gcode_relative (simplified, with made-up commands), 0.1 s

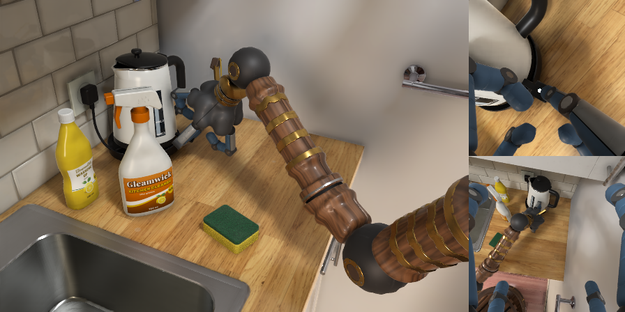R 618 16 1508, 55 48 -68, 20 -87 -45, 195, tips 0 -110 179, 109 0 179, 0 109 179, -109 0 179. L 855 268 963, 60 16 -79, 44 -89 16, 15, tips 0 1 179, 35 0 132, 0 -34 132, -35 0 132. Camera 9 638 1504, 72 -41 -55, -48 -88 3

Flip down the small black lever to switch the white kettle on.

T1 G91 G1 X0.0 Y-0.1 Z0.0
T2 G91 G1 X-1.3 Y-0.8 Z5.0 A0.0 B0.0 C0.0 S17.5
